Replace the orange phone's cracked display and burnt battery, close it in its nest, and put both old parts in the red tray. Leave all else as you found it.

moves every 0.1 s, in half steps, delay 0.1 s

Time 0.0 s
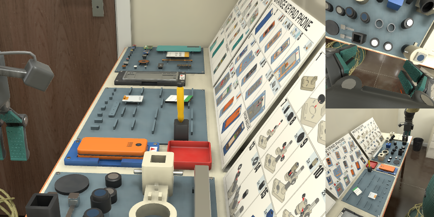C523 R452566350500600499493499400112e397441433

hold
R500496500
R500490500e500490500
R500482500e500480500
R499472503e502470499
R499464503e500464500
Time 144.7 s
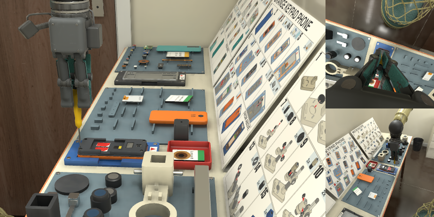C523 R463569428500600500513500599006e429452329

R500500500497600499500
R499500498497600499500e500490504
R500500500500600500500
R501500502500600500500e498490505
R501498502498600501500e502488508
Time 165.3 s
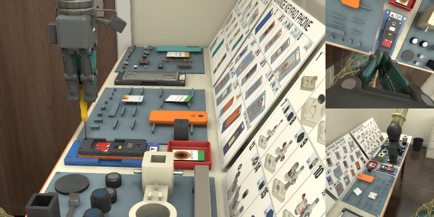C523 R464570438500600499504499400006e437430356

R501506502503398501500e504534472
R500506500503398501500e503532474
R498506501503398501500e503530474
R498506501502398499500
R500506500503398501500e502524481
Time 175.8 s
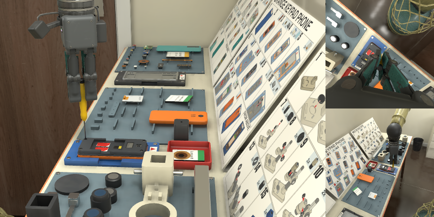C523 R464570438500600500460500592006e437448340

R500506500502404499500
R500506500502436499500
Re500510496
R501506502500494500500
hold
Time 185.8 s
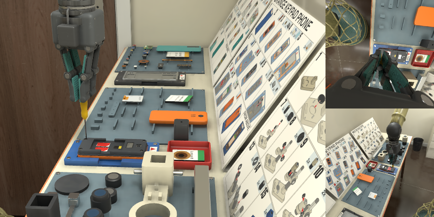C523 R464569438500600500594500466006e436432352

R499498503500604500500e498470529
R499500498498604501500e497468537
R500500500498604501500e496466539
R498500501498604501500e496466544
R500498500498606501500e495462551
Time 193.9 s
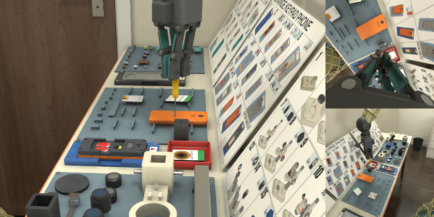C523 R509561445500600500562500422006e446423383

R515506504498606501500e499476575
R507504501499568498500
R502500499499524498500
R499498498500504500500
hold
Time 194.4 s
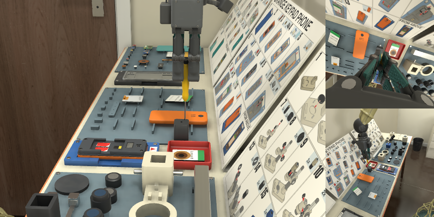C523 R513563446501600500494500400006e446418399

hold
R499500503
hold
hold
hold
hold
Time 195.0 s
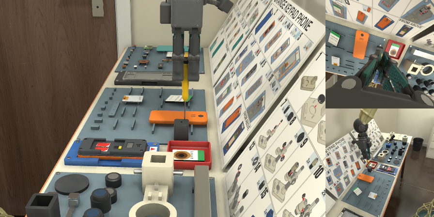C523 R513563446501600500494500400006e446418399

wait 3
R498500501
R494500501
R492502502
R494504501
R496506500
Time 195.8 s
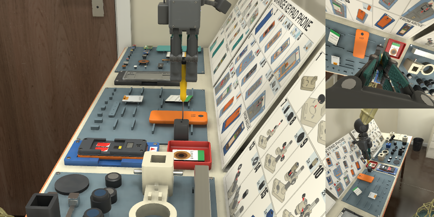C523 R511563446501600500494500400006e446417399

R498508501
R498510501
R498510501
hold
R500502500
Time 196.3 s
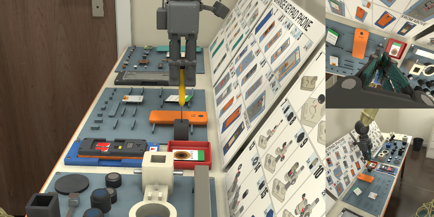C523 R511566446500600500494500400006e447418400

hold
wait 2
R500510500
R498522501
R498528501
R500526500
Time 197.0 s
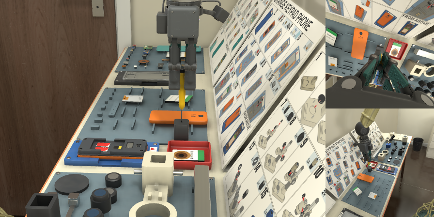C523 R511568446500600500494500400006e448420401

R500520500
R500516500
hold
hold
hold
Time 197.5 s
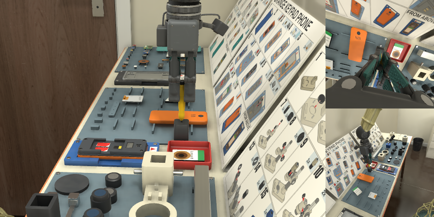C523 R511574446500600500494500400006e450422402

hold
R500502500
R500506500
R501506502
R501506502
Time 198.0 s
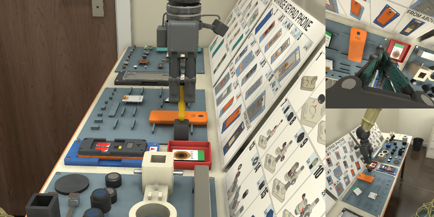C523 R511574446500600500494500400006e451423402

R500500500
hold
hold
hold
hold
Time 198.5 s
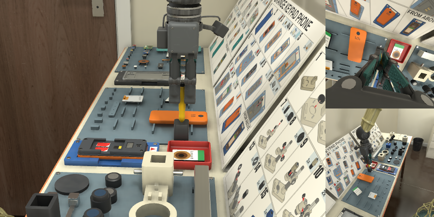C523 R511574446500600500494500400006e451423402

hold
R498500501500500500517
hold
hold
R501500502
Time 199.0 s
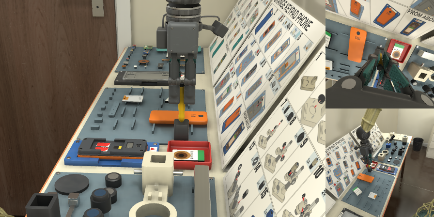C523 R511575446501600500494500400018e451423403

hold
hold
R500476500
R497454499
R492436497
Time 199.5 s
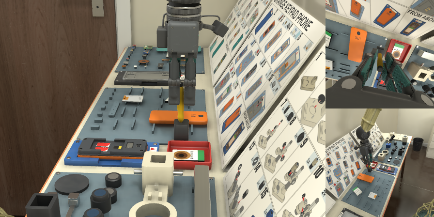C523 R511573446500600500494500400024e450422402

R479436492500502500503
R451466479e460462476
R422504465499500503512
R414534462
R418550465500500500516
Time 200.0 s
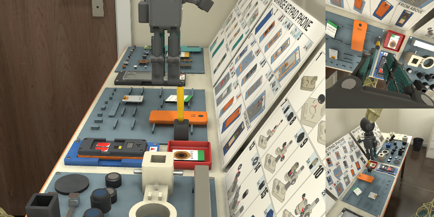C523 R501563442500600500493500400038e440412398

R424562469
R427566472498500501511
R443566476e525520526
R459562482e531528523
R478550490e528526527
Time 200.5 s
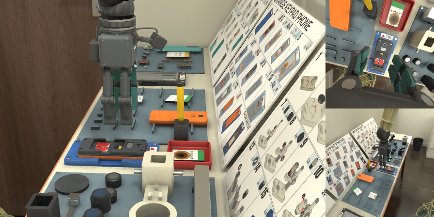C523 R481579433501600500493500400062e442412403

R492534497e521520521
R498516501e510510511
Re503504505
hold
hold
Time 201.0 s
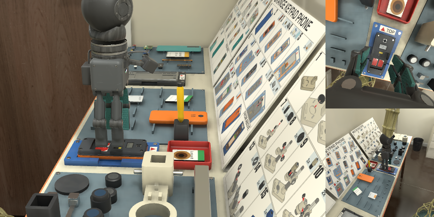C523 R478588432500600500493500400062e447417408

hold
Re501502482
Re503508463
Re503510454
Re502512451
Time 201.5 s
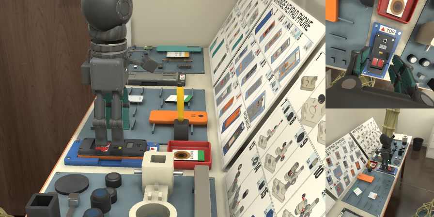C523 R478587432500600500493500400062e447418404

Re502516446
R498500501501500502500e502520442
Re501522436
Re501528431
Re500532428
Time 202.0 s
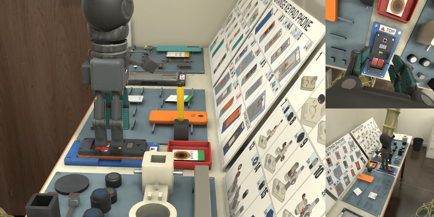C523 R478587432500600500493500400062e447422389

Re499536426
Re498542424
R498500501e497548422
Re495550423
Re496556425
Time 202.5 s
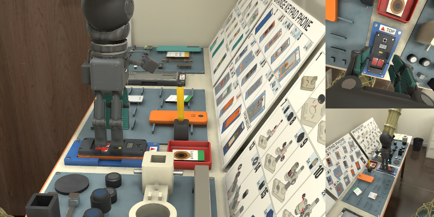C523 R478587432500600500493500400062e447433368

Re494562426
Re492562431
Re491568434
Re490570436
R498502501e490572441
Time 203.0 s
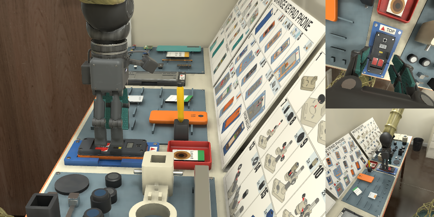C523 R478587432500600500493500400062e445450349

Re490574445
Re488572450
Re488574455
Re487576458
Re487574462
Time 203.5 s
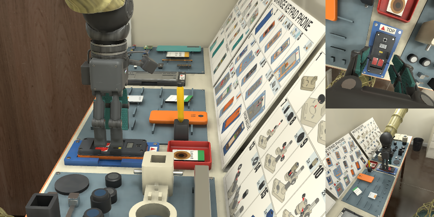C523 R478587432500600500493500400062e442469334

Re487574466
Re487574471
Re486574474
Re485574476
Re491552484
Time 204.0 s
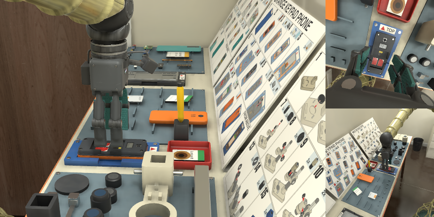C523 R478587432500600500493500400062e439490325

hold
hold
hold
R500498500
hold
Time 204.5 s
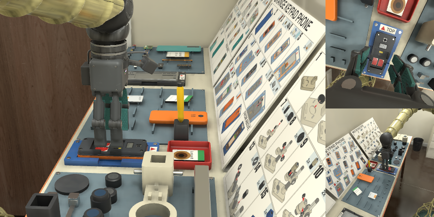C523 R478587432500600500493500400062e437496323

hold
hold
hold
hold
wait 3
R501514502499500498500e501514502
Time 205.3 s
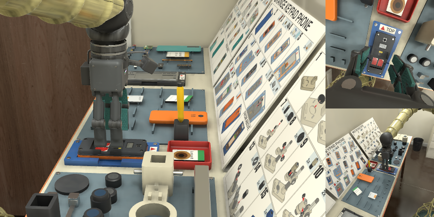C523 R478587432500600500493500400062e437496323

R499526503e504518505
R499524503499500498500e503516501
R501514502
R498512501
hold
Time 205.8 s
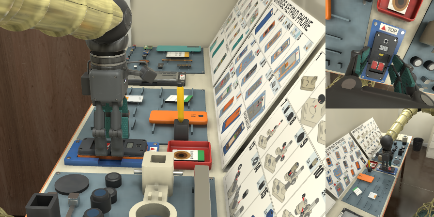C523 R478592432502600500493500400062e438499324

hold
hold
R500498500500500500481
hold
hold
hold
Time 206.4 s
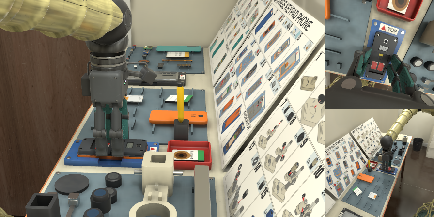C523 R478592432502600500493500400052e438500324

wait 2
R498496501
R498490501
R500482500
R500478500
R501480502
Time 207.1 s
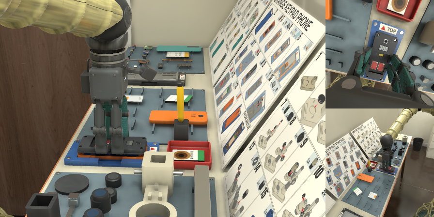C523 R478591432502600500493500400052e438498323

R501480502
R499482503
R499486503
hold
hold
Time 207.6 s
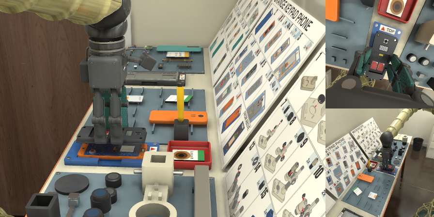C523 R478586432502600500493500400052e437495323

hold
hold
R501498506
R500496515e508508507
R500496529
R499496540
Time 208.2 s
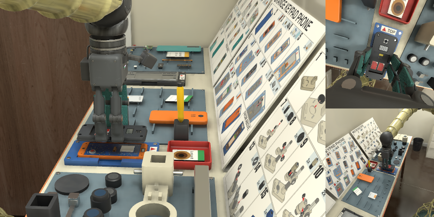C523 R478585434502600500493500400052e438496324

R499492555
R497494570e549502554
R498496580e554504559
R497500585e555506567
R498506587e554510574
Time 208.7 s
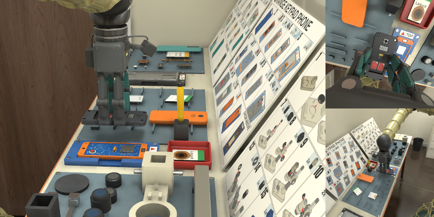C523 R477584450501600499493499400052e450496337

R498512582e549514572
R499516573e542514567
R498520563e537516556
R498522547e525516544
R501522530e515518528
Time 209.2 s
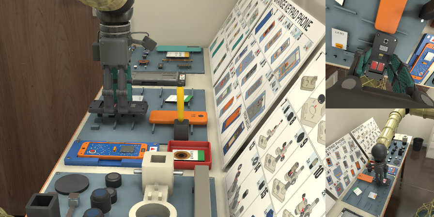C523 R477588471501600499493499400052e463499356

R501518517
R499514507
R499504503
hold
hold
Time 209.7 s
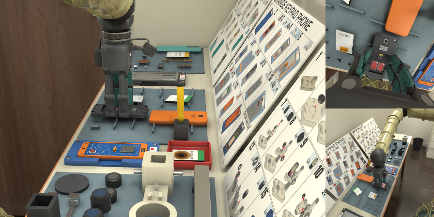C523 R477592476501600500493500400052e465502360

hold
R500500500
R500502500
R500504500
R500506500
R498506501
R498504501
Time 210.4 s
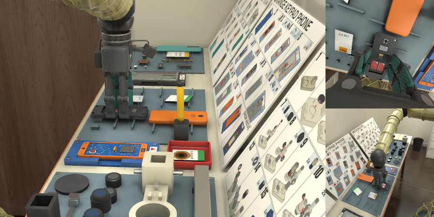C523 R477593475501600500493500400052e465502360

R500500500
hold
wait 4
R500500500500500500510
R500500500500500500509
hold
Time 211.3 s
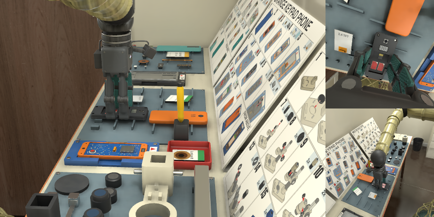C523 R477593475502600500493500400058e465502360

hold
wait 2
R499494503
R499488503
R500482500
R501480493500500500495
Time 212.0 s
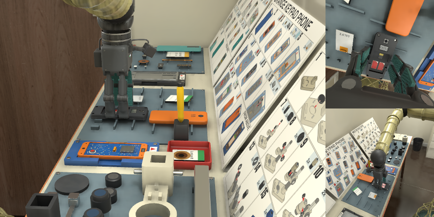C523 R477592476502600500493500400061e465501360

R503478483
R504476472500500500491
R507478453e475486454
R508484437498500501490e466492441
R512492422e457496432
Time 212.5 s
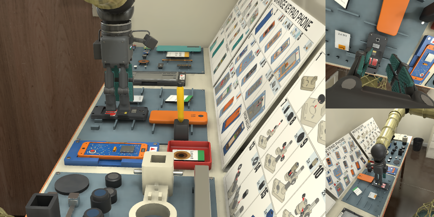C523 R478586469502600500493500400049e461497353

R514496412500500500491e449496427
R514498406e442494423
R512500406e442494428
R513504419e449498442
R511510433e458504453
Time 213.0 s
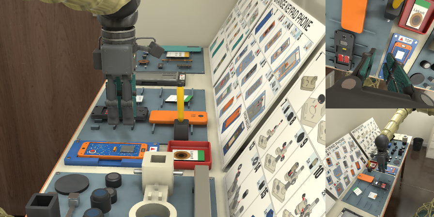C523 R482585445502600500493500400030e447496333

R508510450e467504467
R506508464e479498479
R502510479e487506486
R503502492
hold
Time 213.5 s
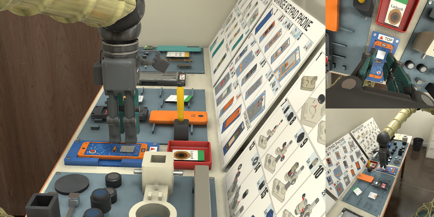C523 R484587432502600500493500400030e439496325

hold
hold
R500500500
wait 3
R501514502
R501528502
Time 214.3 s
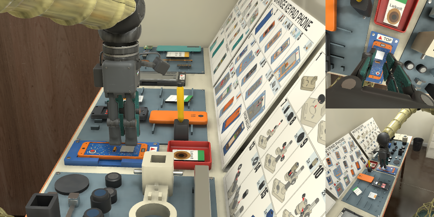C523 R484588431502600500493500400030e439497325

R500528500
R498520501
R498510501500498500500
hold
hold
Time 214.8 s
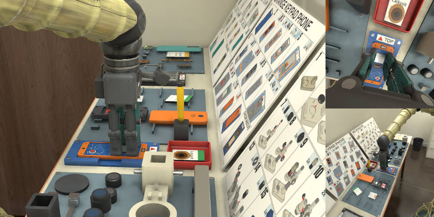C523 R484593431502600500493500400030e440499326

R498502501500500500491
hold
hold
hold
R500502500500500500495
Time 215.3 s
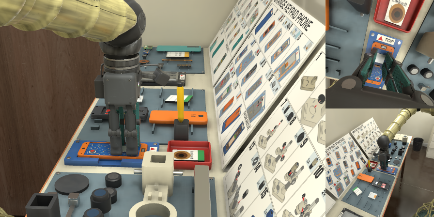C523 R484593432502600500494500400024e440499326

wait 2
R501496502
R501490502e501504497
R499480503
R498474505
R498476514
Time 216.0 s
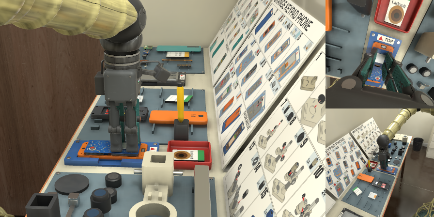C523 R484591432502600500494500400024e439498325

R499476527
R497488541
R495500551e532504536
R496514553e535512539
R495522551e535518541
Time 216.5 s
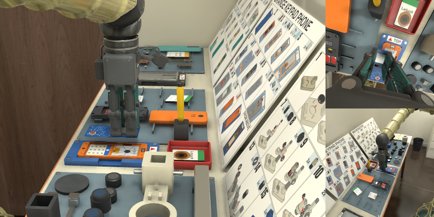C523 R483587440502600500494500400024e445496331

R498524543e529514535
R495528533e523522525
R499518518
R499516507
hold
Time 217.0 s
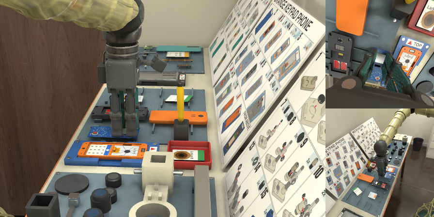C523 R483593450501600500494500400024e452500339

hold
hold
R498500501
R498504501
R500506500
R501504502
